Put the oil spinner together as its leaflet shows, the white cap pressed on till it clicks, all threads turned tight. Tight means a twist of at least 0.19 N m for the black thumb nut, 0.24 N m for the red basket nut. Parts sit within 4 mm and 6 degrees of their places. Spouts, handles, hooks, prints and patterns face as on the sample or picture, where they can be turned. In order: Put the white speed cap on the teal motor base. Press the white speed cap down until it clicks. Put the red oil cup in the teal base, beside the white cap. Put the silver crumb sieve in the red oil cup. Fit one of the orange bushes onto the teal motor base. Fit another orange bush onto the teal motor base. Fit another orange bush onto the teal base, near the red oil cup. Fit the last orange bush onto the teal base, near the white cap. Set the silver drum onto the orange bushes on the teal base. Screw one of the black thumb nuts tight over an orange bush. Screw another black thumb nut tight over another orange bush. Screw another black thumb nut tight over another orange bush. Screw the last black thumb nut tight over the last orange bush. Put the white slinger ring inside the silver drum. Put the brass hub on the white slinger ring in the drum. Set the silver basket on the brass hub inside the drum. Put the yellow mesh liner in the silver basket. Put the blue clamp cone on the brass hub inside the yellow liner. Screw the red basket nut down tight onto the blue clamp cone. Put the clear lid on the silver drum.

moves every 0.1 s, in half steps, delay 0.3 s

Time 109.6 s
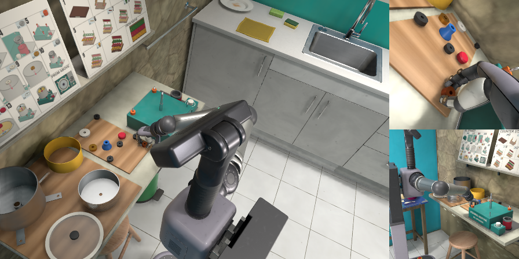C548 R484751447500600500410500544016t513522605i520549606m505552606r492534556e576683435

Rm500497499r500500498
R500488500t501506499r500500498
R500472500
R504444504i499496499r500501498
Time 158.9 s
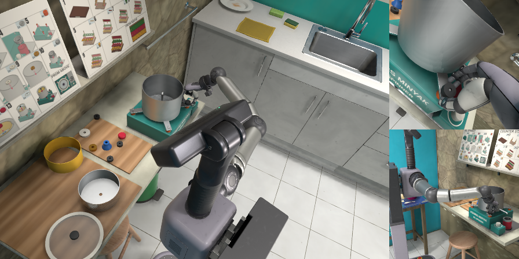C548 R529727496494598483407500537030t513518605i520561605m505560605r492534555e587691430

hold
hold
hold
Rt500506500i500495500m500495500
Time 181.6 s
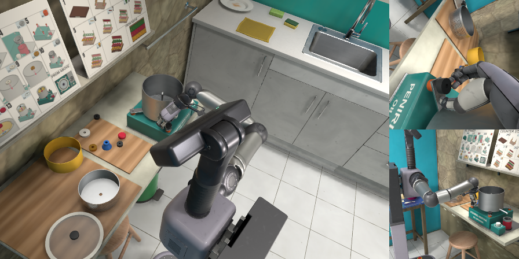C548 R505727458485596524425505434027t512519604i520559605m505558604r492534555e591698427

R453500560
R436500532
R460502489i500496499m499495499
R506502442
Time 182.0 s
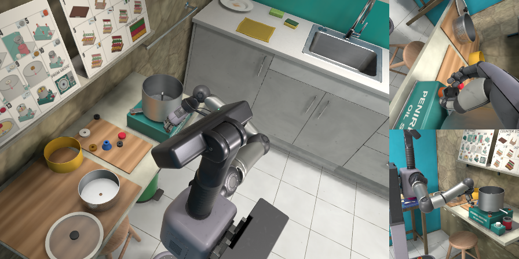C548 R513727454484596524425504434028t513519604i519558605m506563606r492534555e594704424

R544498437i500499500
R562496468m500501500
R538496512m500501500
R491498558
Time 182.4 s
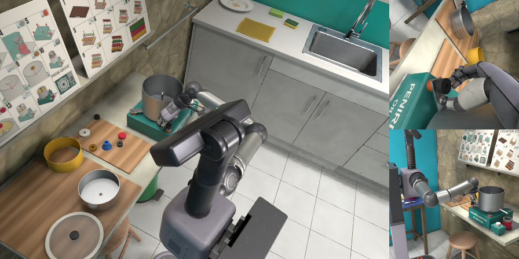C548 R506727456485596524425505434026t512520605i520559605m505558605r492534555e591698427

R453500560t500501500
R436500532m499496500
R460502489m500494499
R506502442i499496500m500498500
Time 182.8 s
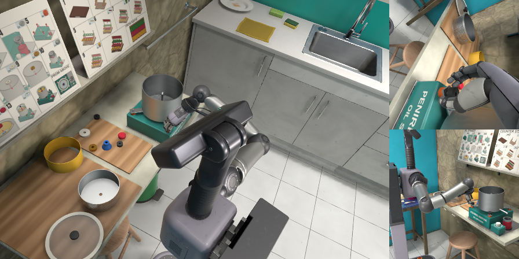C548 R513727454484596524425504434029t513520605i520559605m506563606r492534555e594704424

R544498437i500499500
R562496468m500501500
R538496515
R491498558
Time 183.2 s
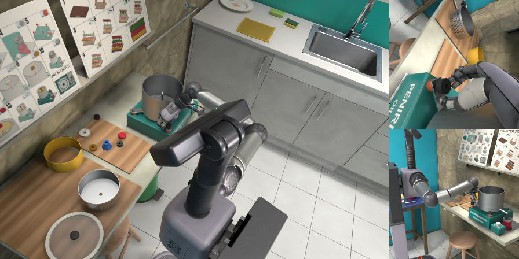C548 R505727458485596524425505434026t513520605i520559606m505558605r492534555e591698427

R453500560
R436502532m499496499
R460502489m499494499
R506502442i499496499m500498500
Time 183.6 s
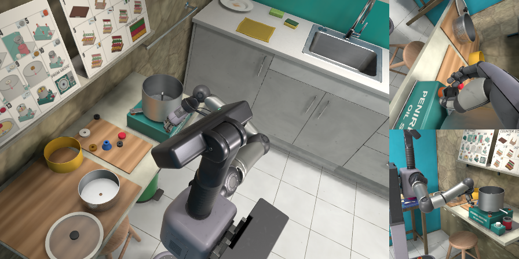C548 R513727454484596525425504434027t512519605i520559606m506560606r492534555e594704424

R544498437e532580458
R562496468m500501500
R537496513t504505499i500501500
R490498557
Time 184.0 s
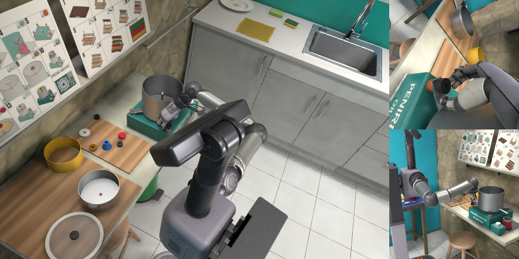C548 R506727456485596524425505434026t512520605i520559605m505558605r492534555e591698427

R453500560
R437502534
R460502489m500495499
R506502442i499496500m500499500
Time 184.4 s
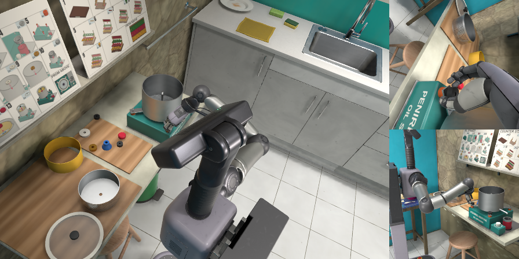C548 R513727454484596525425504434027t512520604i520558605m505560605r492534555e593705424

R533498440i500499500
R529496481
R512496511
R498498523t503505500
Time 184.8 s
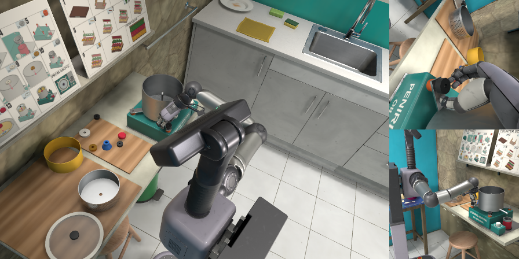C548 R506727457485596524425505434026t512520604i520559605m505558605r492534555e591699427

Rt500502500
hold
Rt499499500
hold
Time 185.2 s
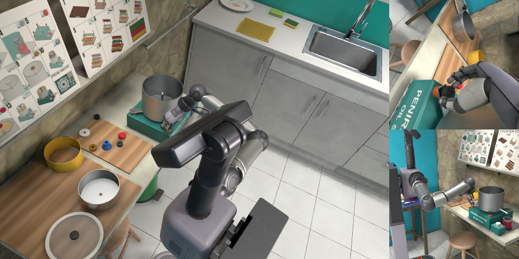C548 R509727455484596525425505434027t513520604i520559605m505559605r492534555e592703425

hold
hold
R521500490
R535502489
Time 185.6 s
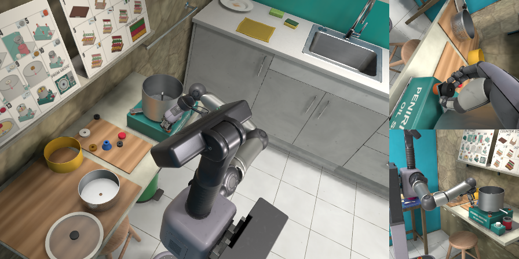C548 R509727456484596525425505434026t513520604i520559605m505559605r492534555e592702425

R513502515
R475500543
R448500536m500494498
R445500508m500492498
R481502465i498494499m500497499
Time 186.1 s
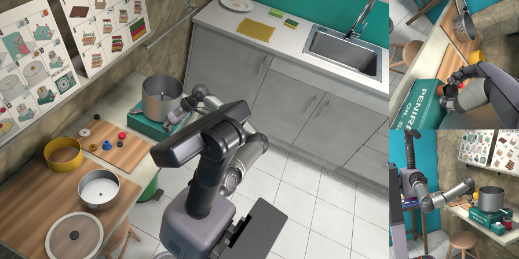C548 R512727455484596525425504434029t512520604i520559605m505563606r492534555e593705423

R526500433
R554498449i500499500m500501501
R556498488t503503500
R516496538t504505500
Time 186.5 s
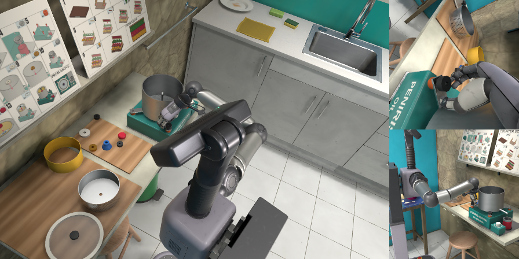C548 R505727458485596524425505434026t512520604i520559605m505558605r492534555e590697428

R470498566t501502500
R442500549
R441502512
R482502466
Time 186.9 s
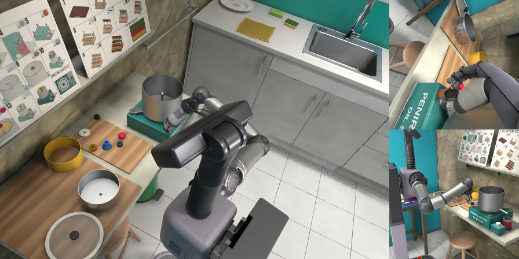C548 R513727453484596525425504434027t513519604i520558605m506560606r492534555e594706423

R527498434
R557496449
R556498488
R515498536t503505500
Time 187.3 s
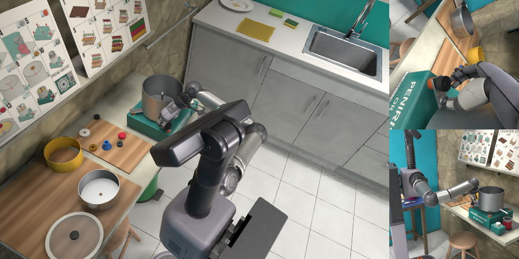C548 R505727458485596524425505434026t513520604i520559605m505559606r492534555e590697428

R469500567t501501500
R442500549
R442502514
R482502466
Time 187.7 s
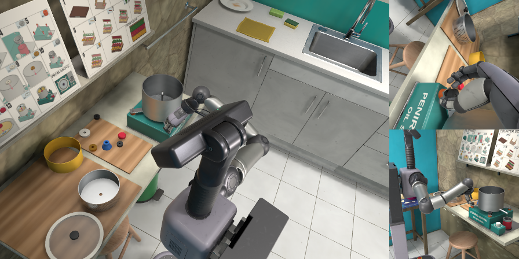C548 R513727453484596525425504434027t512520605i520558605m506560606r492534555e594706423

R526498433
R556496448
R556498488
R516498538t503505499
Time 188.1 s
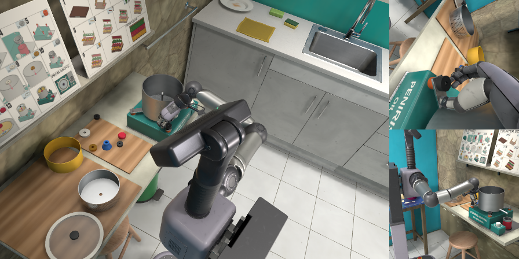C548 R505727458485596524425505434027t513520605i520559605m505559606r492534555e590697428

R470500566t501502500
R442500549
R441502512m499494498
R482502466
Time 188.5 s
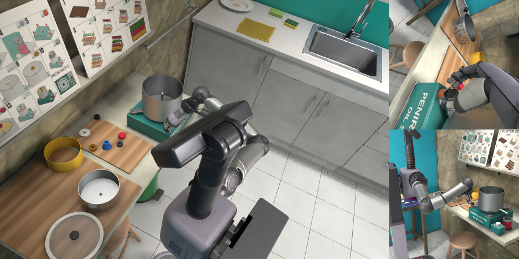C548 R513727453484596525425504434028t513519605i520558605m506560606r492534555e594706423

R527498434
R557496449
R556496488m500501501
R515498536500500500500t503505499
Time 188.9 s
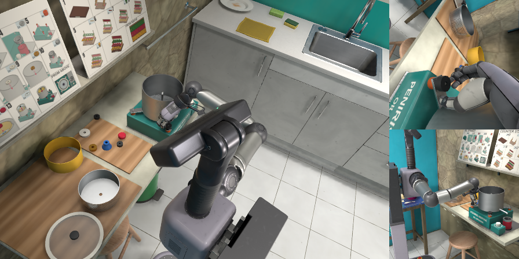C548 R505727458485596524425505434026t513520605i520559605m505558605r492534555e590697428

R470500566t501501499
R442500549
R442502514m499494499
R481502465
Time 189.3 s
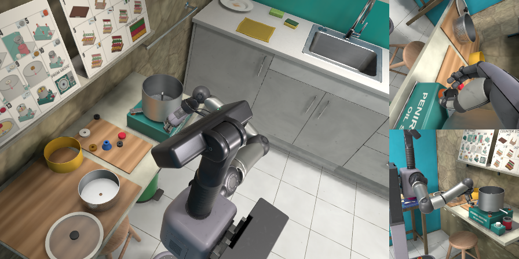C548 R513727453484596525425505434027t512519605i520558605m505559605r492534555e594706423

R523500433m500499500
R533496457
R521496498t502503500
R503496520t504507500
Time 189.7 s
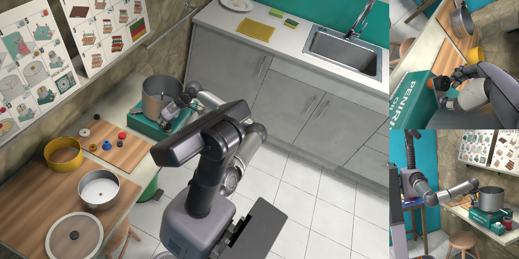C548 R505727458485596524425504434026t513520604i520559605m505559605r492534555e590697428

Rt501503500
hold
R500500503
hold
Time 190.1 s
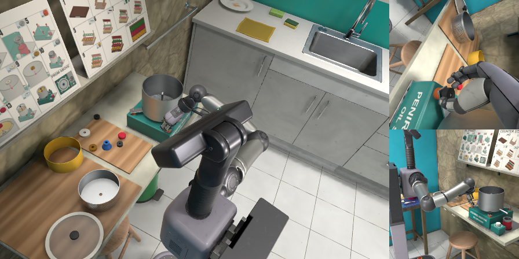C548 R509727454484596525425504434027t513519604i520558605m505559606r492534555e592703425

hold
Rt500504500i500495500m500494499
hold
Ri499500500m500494500
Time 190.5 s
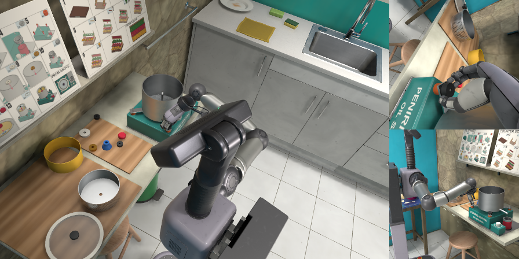C548 R509727456484596524425504434026t513520604i520558605m505559606r492534555e592702425

Rt499500500i500498500m500499500
Rt501511497i499493498m500495498r500500499
Rt502522492i499487496m499489494r500500497
Rt503528489i498484495m499485493
Rt503528488i498483494
